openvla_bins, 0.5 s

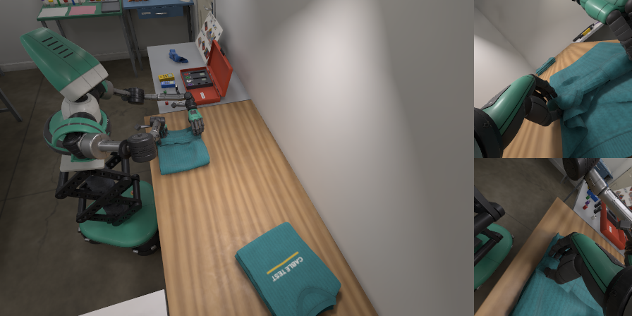R -441 -100 1493, -2 74 67, -31 -64 70, 27, tips 15 26 125, 21 67 125, 4 67 125, -13 68 122, -27 70 109. L -246 -147 1542, 13 94 33, -28 -28 92, 26, tips 15 -26 124, 21 -67 125, 4 -67 125, -13 -68 122, -28 -70 110. Base. Camera 1100, 4 -67 -74

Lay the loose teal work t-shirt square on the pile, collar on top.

127 124 131 134 127 130 103 128 123 128 128 132 128 128 132 128 128 133 128 128 132 128 127 124 130 132 127 129 103 128 132 128 128 124 128 128 123 128 128 124 128 128 124 128 128 128 128
